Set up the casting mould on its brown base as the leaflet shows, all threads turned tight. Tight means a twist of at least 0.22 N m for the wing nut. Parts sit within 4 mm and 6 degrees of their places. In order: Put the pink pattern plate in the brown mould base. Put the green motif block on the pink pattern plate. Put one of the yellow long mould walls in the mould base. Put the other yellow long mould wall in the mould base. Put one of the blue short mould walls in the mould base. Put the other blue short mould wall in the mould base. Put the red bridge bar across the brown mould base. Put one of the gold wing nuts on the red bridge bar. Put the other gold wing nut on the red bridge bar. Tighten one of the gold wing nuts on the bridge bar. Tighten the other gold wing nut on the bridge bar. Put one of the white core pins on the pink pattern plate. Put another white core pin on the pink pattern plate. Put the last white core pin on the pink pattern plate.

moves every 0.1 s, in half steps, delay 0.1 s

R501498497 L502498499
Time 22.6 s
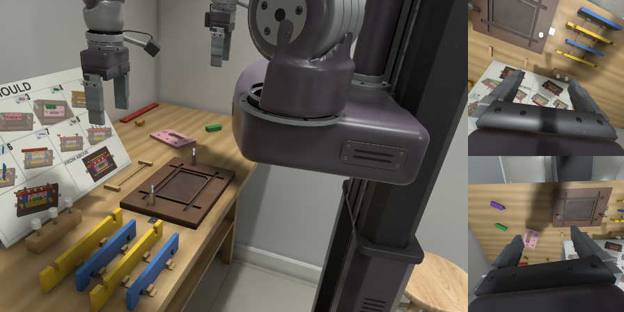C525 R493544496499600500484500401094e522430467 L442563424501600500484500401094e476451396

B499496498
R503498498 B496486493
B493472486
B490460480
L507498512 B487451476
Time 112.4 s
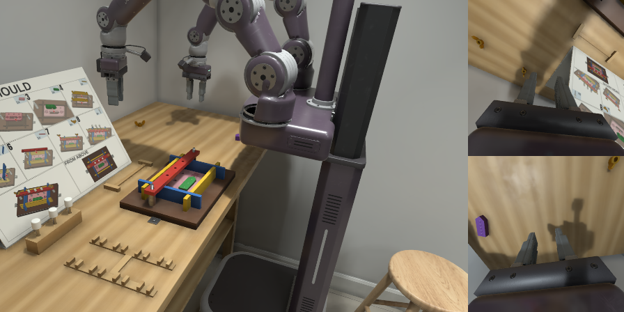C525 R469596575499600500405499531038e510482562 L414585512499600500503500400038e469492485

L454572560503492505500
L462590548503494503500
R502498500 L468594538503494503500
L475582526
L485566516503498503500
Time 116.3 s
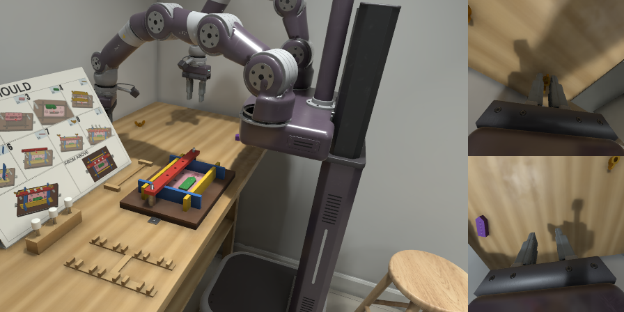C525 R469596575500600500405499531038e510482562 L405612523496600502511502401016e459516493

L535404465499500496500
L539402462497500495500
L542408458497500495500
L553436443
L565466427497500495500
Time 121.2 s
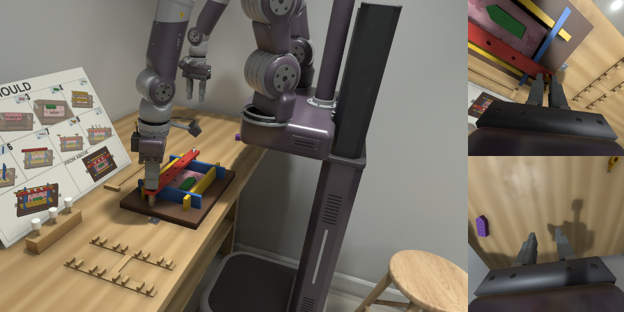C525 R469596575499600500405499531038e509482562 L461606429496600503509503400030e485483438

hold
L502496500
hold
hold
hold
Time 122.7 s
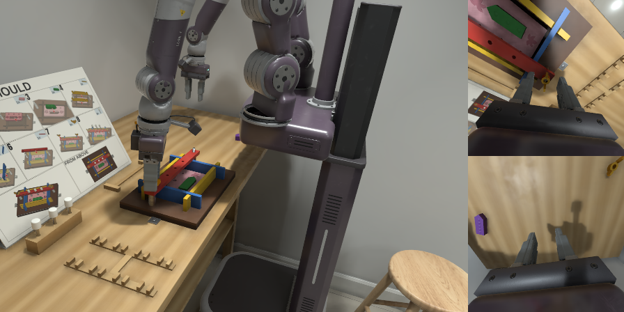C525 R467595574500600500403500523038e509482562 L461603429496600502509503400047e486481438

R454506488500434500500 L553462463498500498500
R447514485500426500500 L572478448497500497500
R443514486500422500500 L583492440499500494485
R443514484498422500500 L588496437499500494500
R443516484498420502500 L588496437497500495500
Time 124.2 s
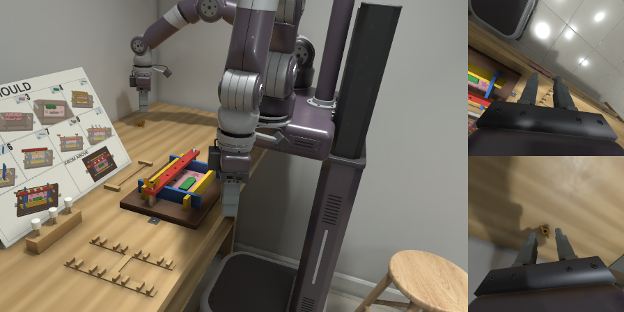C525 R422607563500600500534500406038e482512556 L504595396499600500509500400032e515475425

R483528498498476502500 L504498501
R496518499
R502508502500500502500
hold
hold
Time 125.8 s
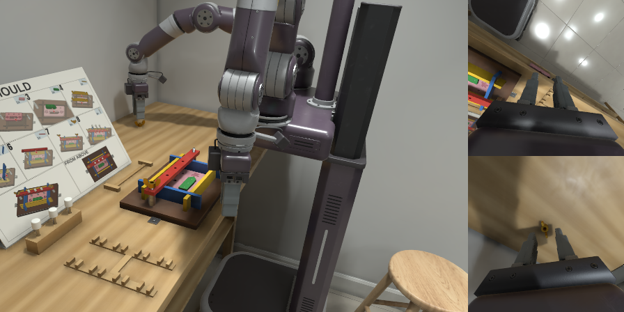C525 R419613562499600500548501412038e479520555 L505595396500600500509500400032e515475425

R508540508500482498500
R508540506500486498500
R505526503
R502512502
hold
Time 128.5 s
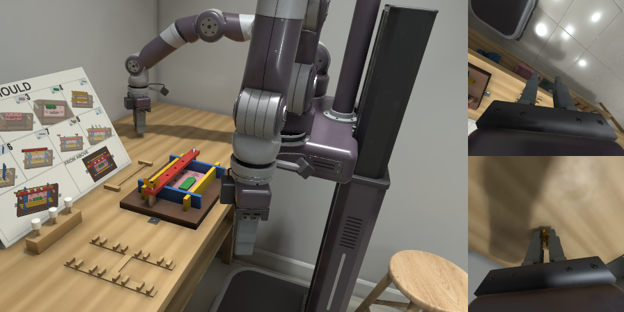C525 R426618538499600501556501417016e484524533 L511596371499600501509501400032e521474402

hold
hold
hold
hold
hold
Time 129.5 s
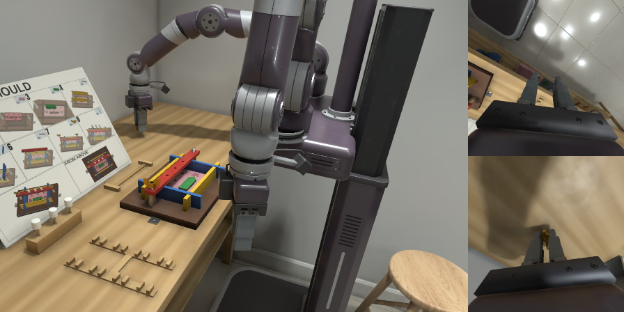C525 R428614536499600500565501424016e486517531 L510595373500600500509500400032e521475402

R557468444500444498500
R565466436498434498500
R569466433498428498500
R571466433500428498500
R571466433500430498500
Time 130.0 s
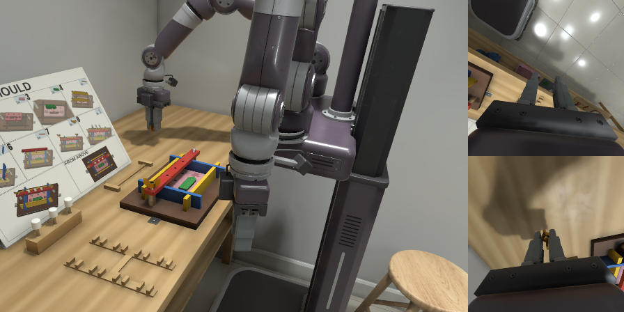C525 R445606519499600500597501476016e495500521 L510595373500600500509500400032e521475402

R569466433500430498500
R568466431500428498500
R568466431498428498500
R569466433497428497500
R567466433500428498500
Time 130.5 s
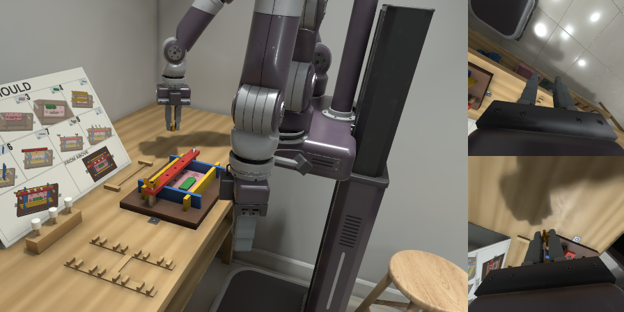C525 R463597500500600500591500541016e508487511 L511595373500600500509500400032e521475402

R568468431500428498500
R565472434500432498500
R552492449498446498500
R536512467498464498500
R517518484500482498500
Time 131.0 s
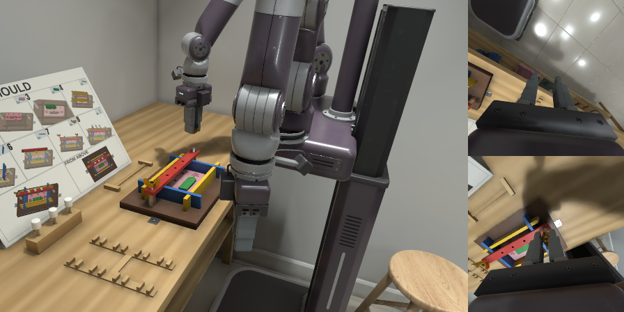C525 R478593484500600500557500582016e518482504 L511595373499600500509500400032e521475402

R505516497500494498500
R500508500
hold
hold
hold
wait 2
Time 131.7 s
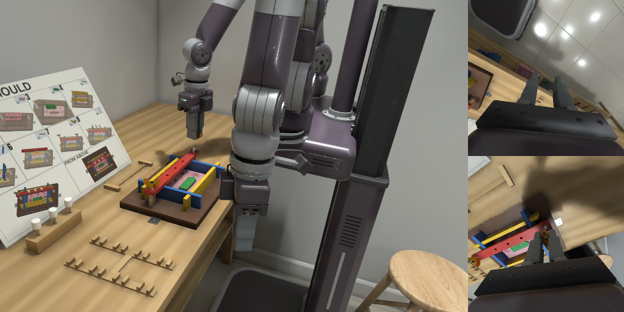C525 R478595484501600500555500584016e517483503 L511595373499600500509500400032e521475402

hold
hold
hold
R500500502
hold
R500500502
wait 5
R500518502498498500500
R500534500
R500532500
R500522500
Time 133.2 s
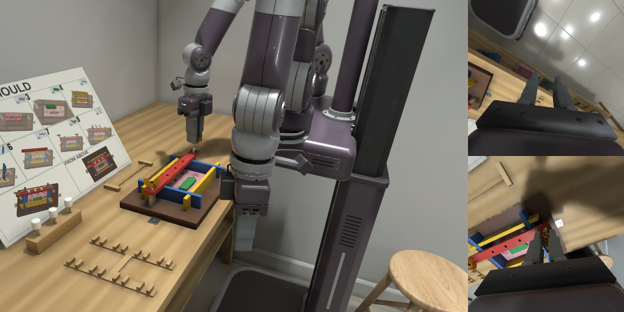C525 R478600483501600499554500584016e514487501 L511595373499600500509500400032e521475402

R504514501
R504508499
hold
R502504500
R502506502
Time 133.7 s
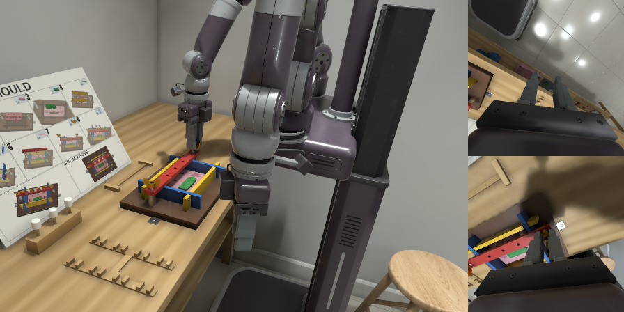C525 R478603483500600500554500584016e513488501 L511595373499600500509500400032e521475402

R502506502
R502502502
hold
hold
L489486513
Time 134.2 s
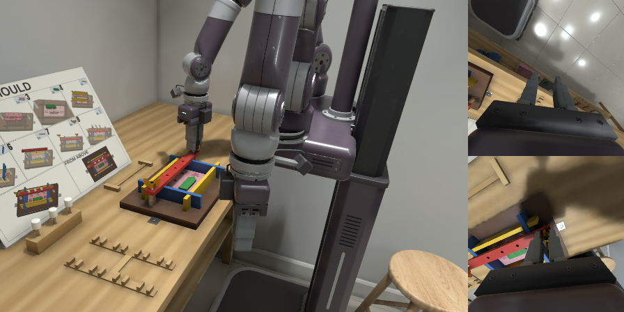C525 R478604483500600499554500584016e513489501 L511595373500600500509500400032e521475402

L473476525
L454482541
L440492559500500500500
L432498569
L428498572500500502506
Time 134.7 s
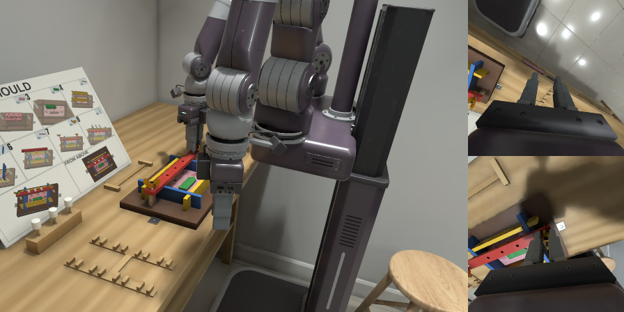C525 R478604483500600499554500584016e513489501 L497592385501600499509499400032e515472411

L427498576
L430498578
L432496579
L432496581
L435496585
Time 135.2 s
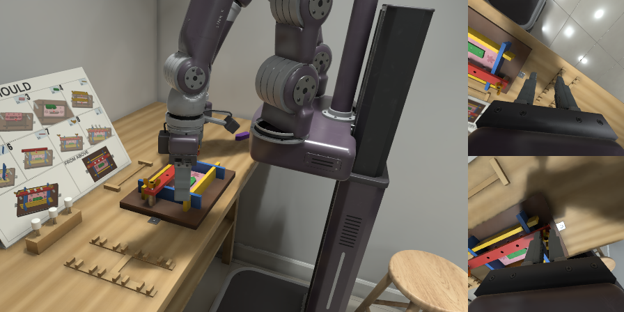C525 R478604483500600499554500584016e513489501 L480591403501600498509498400038e508471419

L438498586
L440498586
L441500583
L456512567504498501500
L473524545
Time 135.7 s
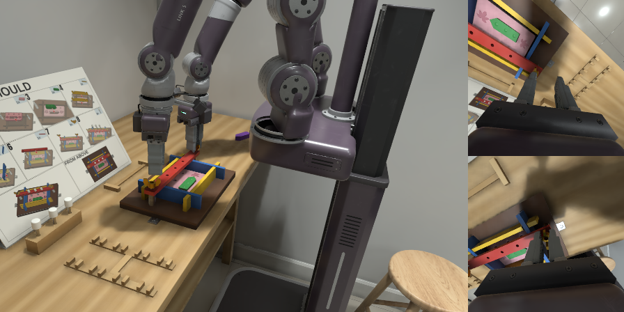C525 R478604483500600499554500584016e513489501 L463593427501600498510498401038e497474431

L487524524
L496516509
hold
L502500502
hold
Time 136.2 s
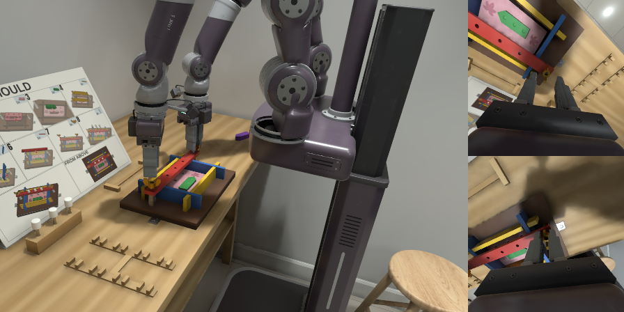C525 R478604483500600499554500584016e513489501 L461597429500600500510500401038e493477432

hold
hold
L504522501500498502500
L504544501500494502500
L502542500
L502526500
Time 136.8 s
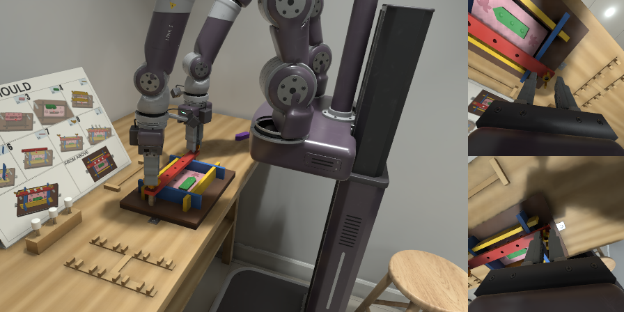C525 R478604483500600499554500584016e513489501 L461604429500600500513500401038e487481431

L502512502
hold
hold
hold
L502498500500500500462
hold
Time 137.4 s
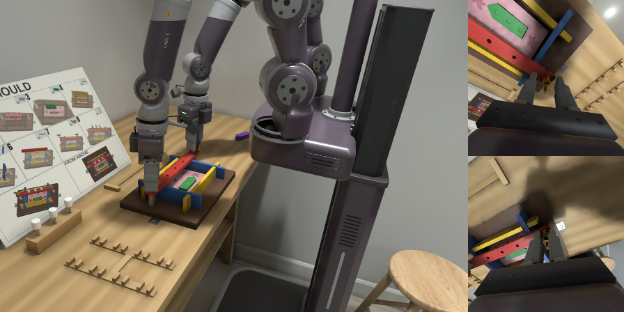C525 R478604483500600499554500584016e513489501 L461606429500600500513500401038e486482431

L502498502
hold
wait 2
R502504502
R500508502500508500500 L502498502500504500500
R502506502500544500500 L502498502500526500500
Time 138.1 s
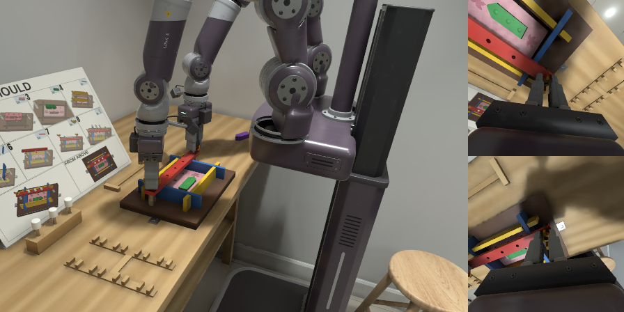C525 R478604483501600499554500584016e512489501 L461606429500600500513500401016e486482431

R502506502500582502500 L503498503500550500500
R502506502500600502500 L503498503500560500500
R500506502500604500500 L503498503500560500500
R500506500500604500500 L502498502498560500500
R500506500500604502500 L502498502498562500500
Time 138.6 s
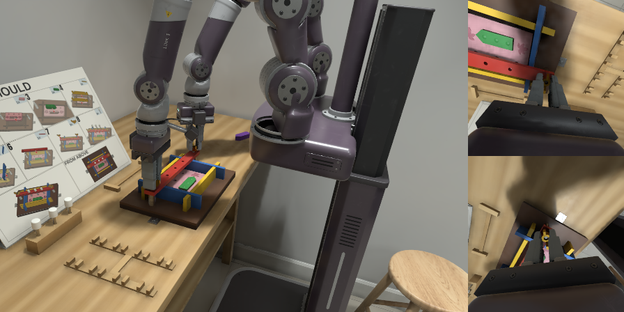C525 R478604483500600499596500529016e513489501 L461606429500600500472500404016e486483431

R500506500500604502500 L502498502500562500500
R500506500500604500500 L502498502500562500500
R500506500500604500500 L502496502498562500500
R500506502500604502500 L502496502498562500500
R500506502500604502500 L502496502498562500500
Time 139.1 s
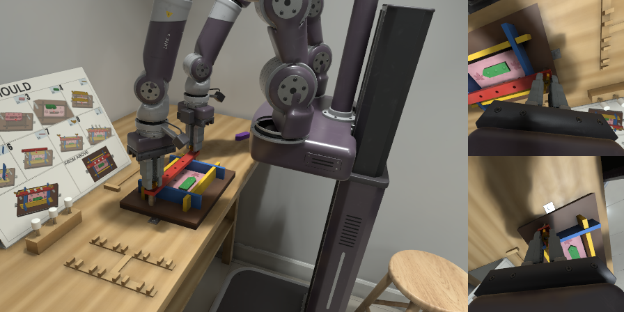C525 R478605483500600500571500430016e513489500 L461606429500600500420500440016e486483431

R498506502500606502500 L502496502498560500500
R498506502500606502500 L502496502498560500500
R498506502502604502500 L502496502498562500500
R498504502502604502500 L502496502500562500500
R498504502500604502500 L502496502500562500500
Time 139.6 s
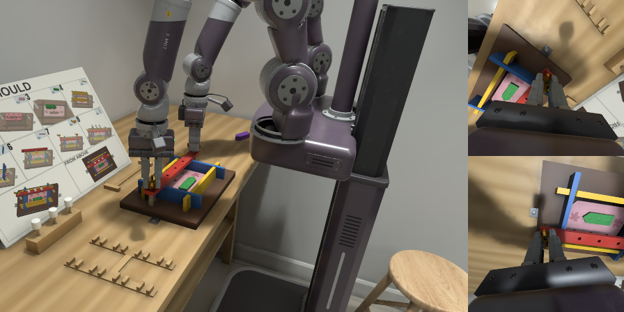C525 R478605483500600501481501402016e513489500 L461606429500600500400500494016e486483431

R498504502500604502500 L502496502498562500500
R498504502500604502500 L502496502498560500500
R501504504502604502500 L502496502500560500500
R501504504502604502500 L502496502500560500500
R501504504502606502500 L502496502498560500500
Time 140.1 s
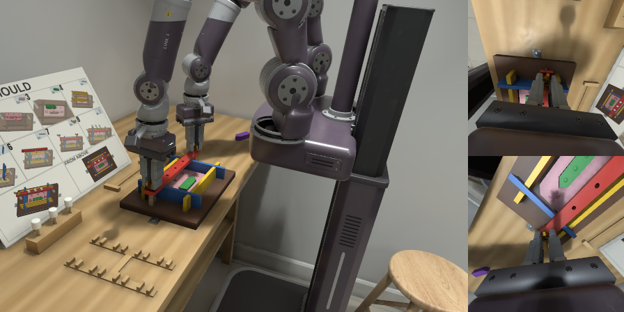C525 R478605483501600501408501460016e512489500 L461606429500600501413500550016e486483431

R501504504500606502500 L502496502498562500500
R501504504500604502500 L502496502500562500500
R501504504502604500500 L502496502500560500500
R501504504502604500500 L502496502498560500500
R501504504502598502500 L502496502500556500500
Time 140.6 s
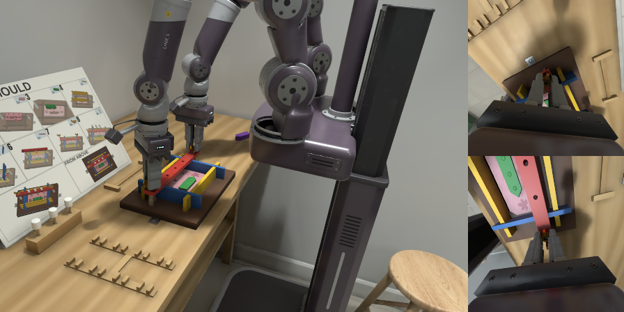C525 R478605483501600500416501554016e512489501 L461606429500600500455500589016e486483431

R501504504502562502500 L502496502500536500500
hold
hold
hold
R502498502500500500500
hold
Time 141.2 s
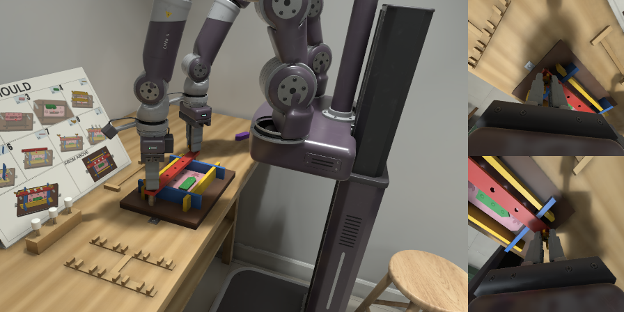C525 R478605483501600500441501581016e512489501 L461606429500600500476500597016e486483431

hold
hold
R502502502500498500531 L502496502500496500531
R502504502500486500500 L502496502500486500500
R500502502500450500500 L500498502500450500500
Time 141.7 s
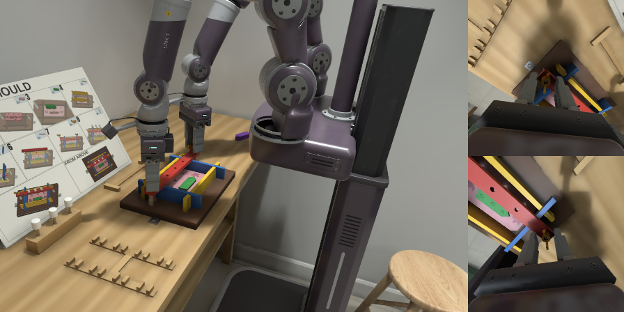C525 R478605483501600500437501578047e512490500 L461606429500600500471500596047e486482431

R500498502500412500500 L500498502500410500500
R502498502498394500500 L502498502500392500500
R502498502498390500500 L504498501500390500500
R502498502500390500500 L502498502500390500500
R502498502500390500500 L502498502500390500500
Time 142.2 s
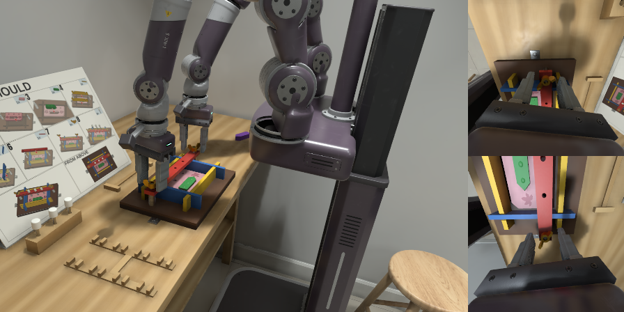C525 R478605483501600501400501494047e512490500 L461606429500600500405500532047e486482431

R502498502498390500500 L502498502500390500500
R502498502498390498500 L502498502500390502500
R502498502500390500500 L502498502500390502500
R502498502500390500500 L502498502502390500500
R502498502500390500500 L502496502502390500500
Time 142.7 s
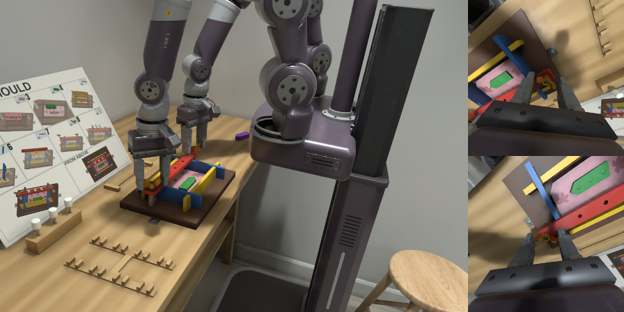C525 R478605483500600501455501411047e512489500 L461606429500600500425500434047e486482431

R502498502500390500500 L502496500500390500500
R502498502500390498500 L502498502500392500500
R502498500500390498500 L502498502500392500500
R502498500498390500500 L502498502500390500500
R502498502498390500500 L502498502500390502500
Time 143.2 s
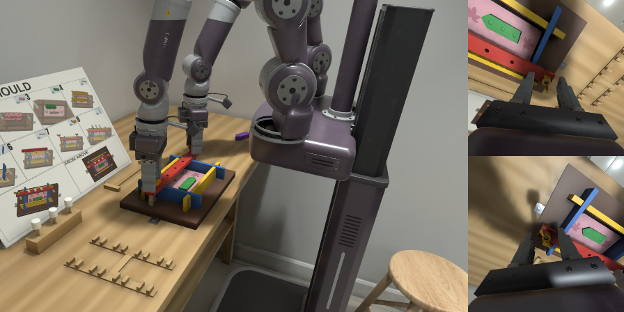C525 R478605483499600500555500416047e513489500 L461605429500600500519500402047e486482431

R502498502500390500500 L502498502500390502500
R502498502500390500500 L502498502502390500500
R502498502500390500500 L502498502502390500500
R502498502500390500500 L502498502500390502500
R502498502500390500500 L502498502500390502500
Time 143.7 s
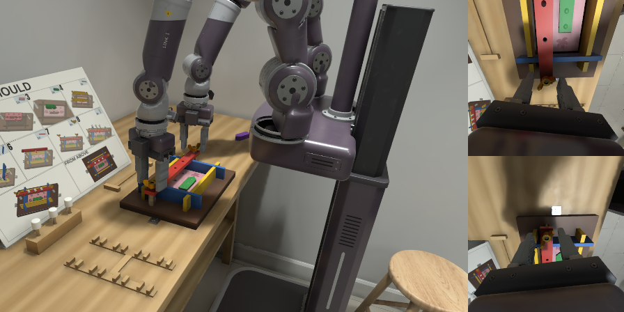C525 R478605483499600500600501505047e513489500 L461605429500600500595500467047e486482431

R502498502498390498500 L502498502500390500500
R502498500498392498500 L502498500500390500500
R502498500500390500500 L502498502500390500500
R502498502500390500500 L502496502502390502500
R502498502498390500500 L504496501500390502500
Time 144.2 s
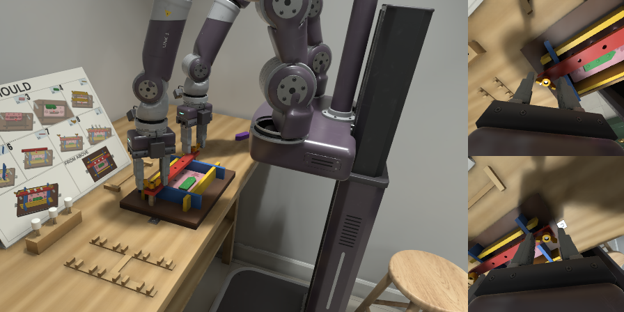C525 R478605483501600500546500589047e512489500 L461605429500600500576500565047e487482431

R502496502498390500500 L504498501500390500500
R502496502498396500500 L502498502500398500500
R502498502500430500500 L502498502500430500500
R502498502500468500460 L502498502500466500460
R502498502500490500460 L502498502500490500460
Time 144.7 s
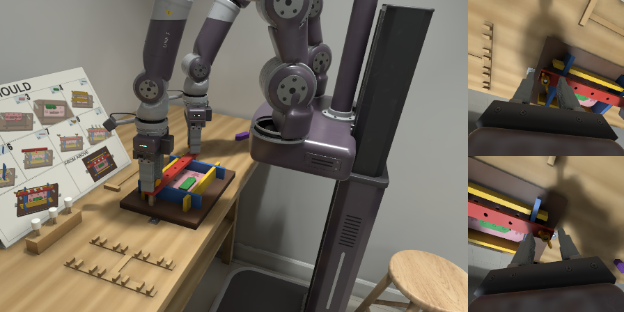C525 R478605483501600500473500596047e512489500 L461605429501600500511500599038e487482431

R502498502500504500460 L502498502500504500462
R502500502500520500483 L502498502500520500500
R502500502498538502500 L502498502500540500500
R502500502500568502500 L502498502500568500500
R502500502500596500500 L502498502500594500500
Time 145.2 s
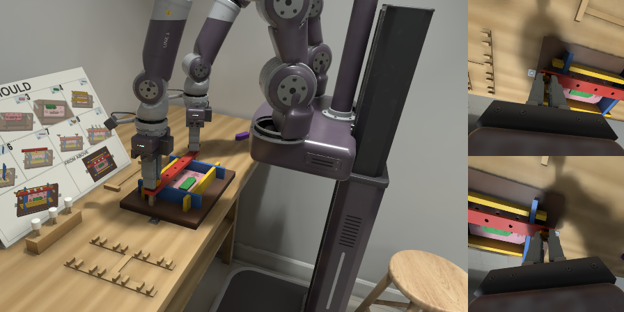C525 R478605483500600500502500600015e512489501 L461605429501600500539500592015e487482431

R502500502500606500500 L502498502500606500500
R502500502500608500500 L502498502498608500500
R502500502500610500500 L502498502498610500500
R502500502502610500500 L502498502500610500500
R500500500502608500500 L502498502500608500500
